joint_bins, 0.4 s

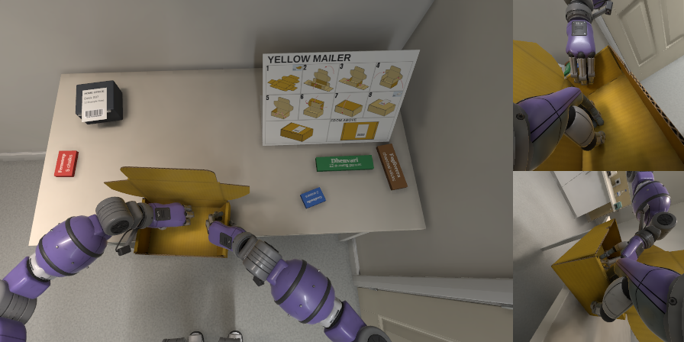R joints 65 53 -52 119 54 -47 -42, 506 -113 844, 58 -4 -82, 8 100 1, 17, tips 16 35 122, 21 68 125, 4 66 124, -13 63 121. L joints 85 35 -67 94 -102 60 147, 513 31 816, 7 1 -100, -17 99 0, 12, tips 13 -34 123, 21 -59 123, 4 -64 125, -12 -66 122. Torso joints 389. Base. Camera 369 -189 1721, 32 -1 -95, 0 -100 1

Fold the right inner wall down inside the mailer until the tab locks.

130 128 128 129 131 127 126 5 128 127 129 128 128 128 128 125 126 128 128 128 128 128 128 128 128 128 128 52 128 128 128 128 128 128 128 128 128 128 128 128 128 128 128 128
